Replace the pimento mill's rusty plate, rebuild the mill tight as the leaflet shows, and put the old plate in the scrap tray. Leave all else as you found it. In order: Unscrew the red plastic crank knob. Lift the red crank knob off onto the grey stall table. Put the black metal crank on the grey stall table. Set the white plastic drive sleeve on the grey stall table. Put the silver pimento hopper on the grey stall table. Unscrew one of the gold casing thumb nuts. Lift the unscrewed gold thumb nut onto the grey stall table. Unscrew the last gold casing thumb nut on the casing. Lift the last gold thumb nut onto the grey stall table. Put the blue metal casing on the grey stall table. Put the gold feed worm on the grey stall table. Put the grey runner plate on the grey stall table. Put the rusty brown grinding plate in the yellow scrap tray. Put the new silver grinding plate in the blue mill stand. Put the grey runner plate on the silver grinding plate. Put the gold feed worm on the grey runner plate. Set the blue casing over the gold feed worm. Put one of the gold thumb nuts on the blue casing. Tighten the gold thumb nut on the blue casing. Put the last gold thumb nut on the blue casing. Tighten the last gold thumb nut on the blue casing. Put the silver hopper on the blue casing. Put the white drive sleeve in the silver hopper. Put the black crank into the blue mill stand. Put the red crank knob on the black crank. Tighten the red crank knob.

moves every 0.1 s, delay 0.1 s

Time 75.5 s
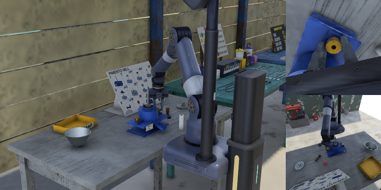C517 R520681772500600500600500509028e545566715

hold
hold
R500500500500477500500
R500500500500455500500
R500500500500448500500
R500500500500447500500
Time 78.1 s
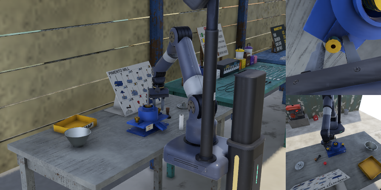C517 R520681772499600500402499481037e546566715

R500501500500513499500
R500501500500534500500
R500501499500549500500
R501501499500553500500
R500501500501554500500
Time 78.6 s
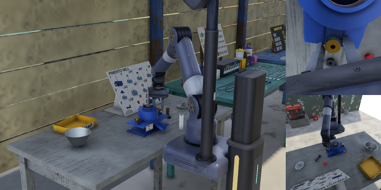C517 R520681771500600499406500534037e545566715

R500500500501554500500
R500500499500554500500
R501501499500554500500
R500501500500553500500
R500500500500553500500
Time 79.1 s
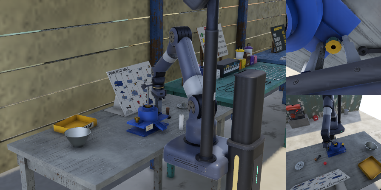C517 R520681771500600500480500598037e545566715

R500500500500553500500
R501501500501554500500
R500501499501554500500
R500500499500553501500
R500500500500554501500
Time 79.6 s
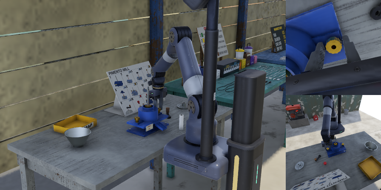C517 R520681771500600500573500569037e545566715

R501501500500553500500
R500501499500541500463
R500501500500521500500
R500500500
hold
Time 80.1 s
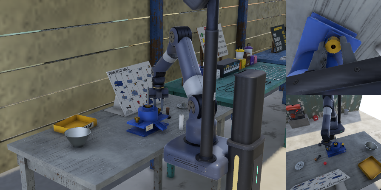C517 R520681771500600500600500507027e545566715

hold
hold
R500500500500488500500
R500500500500466500500
R500500500500451500500
R500500500500447500500
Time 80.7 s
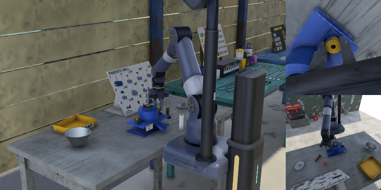C517 R520681771500600500592500540027e545566715

R500500500500447500500
R500500500500446500500
R499500500500446500500
R499500500499447500500
R499500499499447499500
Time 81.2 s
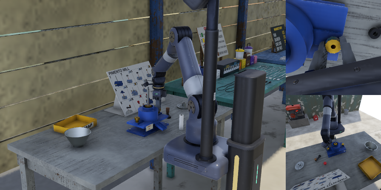C517 R520681771499600500515500599027e546565715

R499500499499445499500
R499500499499445500500
R500500499499446500500
R500500499499447499500
R500500499499447499500
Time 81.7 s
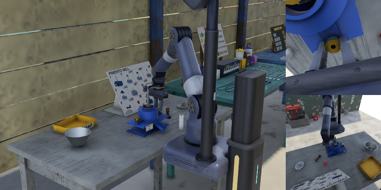C517 R520681771499600500424499565027e546565715

R500500499499446499500
R500500499499446499500
R500500499499457499500
R500500499500480499500
hold
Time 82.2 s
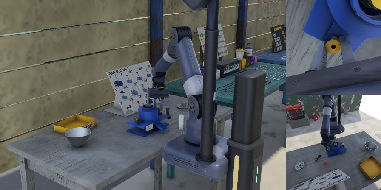C517 R520681771499600500402499483027e546566715

hold
R500500499500500499511
hold
hold
hold
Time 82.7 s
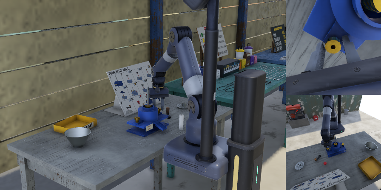C517 R520681771500600500402499481038e546565715

R501501500500504499500
R501501500500523500500
R500501500500543500500
R500501500500552500500
R500501499500554500500
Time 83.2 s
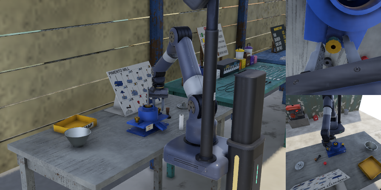C517 R520681771500600500403500524038e545566715

R501500499501554500500
R500500500501554500500
R500501500500553500500
R500501500500554500500
R500500500500555500500
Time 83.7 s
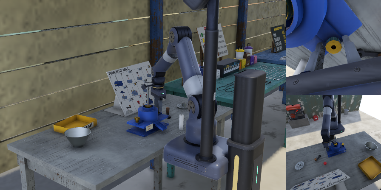C517 R520681771500600500469500595038e545566715

R500500500500554500500
R501501500500553500500
R501501500501553500500
R500501499501553500500
R500500499500554501500
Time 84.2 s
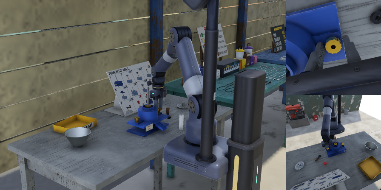C517 R520681771500600500565500576038e545566715

R500500500500554501500
R500501500500550500462
R500501500500531500500
R501500500500511500500
R500500500
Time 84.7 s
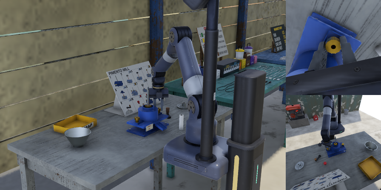C517 R520681771500600500600500508027e545566715

R500500500500496500500
R500500500500477500500
R500500500500457500500
R500500499500447500500
R500500499500446500500
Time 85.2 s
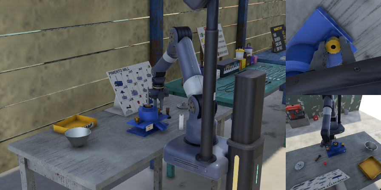C517 R520681771500600500587500548026e545566715

R500500499500446500500
R500500499500447500500
R500500499500447500500
R500500499500447499500
R500500499500447499500
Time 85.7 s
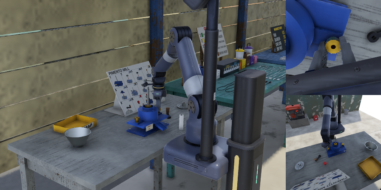C517 R520681771499600500505500600026e546565715

R500500499499446500500
R500500499499446500500
R500500499499446499500
R500500499499446499500
R500500499499447499500
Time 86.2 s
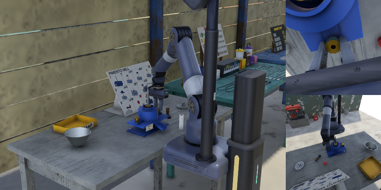C517 R520681771499600500417499556026e546565715

R500500499499446499500
R500500499500450499500
R500500499500468499500
hold
hold
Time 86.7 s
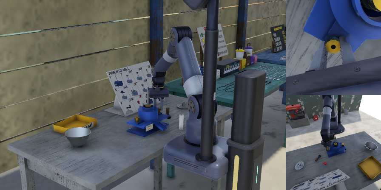C517 R520681771499600500402499481026e546565715

hold
R500500499500500499511
hold
hold
hold
R501501500500513500500
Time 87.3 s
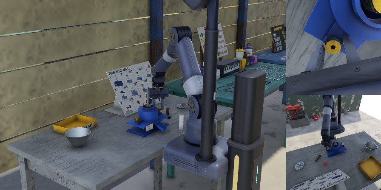C517 R520680771500600500402500481037e545565715

R501501500500534500500
R500501500500549500500
R500501500500554500500
R500500500500553500500
R500500500500553500500
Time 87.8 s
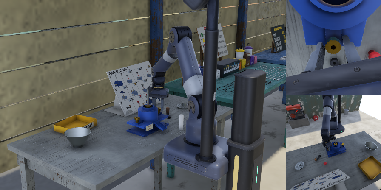C517 R520681771500600500410500544037e545566715

R500500500501554500500
R500501499501554500500
R500501499500554500500
R501501500500554500500
R501501500500554500500
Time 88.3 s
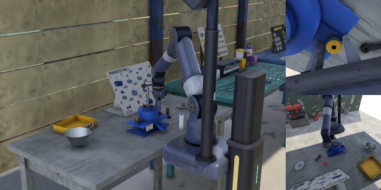C517 R520681771500600500489500599037e545565714

R500500500500554500500
R500500500500553500500
R500501500500553500500
R500501500501554500500
R500500500501553500500
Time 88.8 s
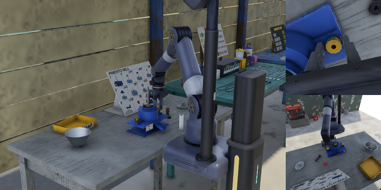C517 R520681771500600500579500561037e545566715

R501500499500541501463
R501501500500520501500
R500501500500505500500
hold
hold
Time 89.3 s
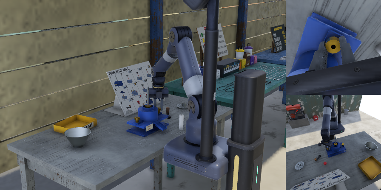C517 R520681771500600500600500507025e545565715

hold
R500501500500488500500
R500501500500466500500
R500501500500451500500
R500501500500447500500
R500501500500446500500
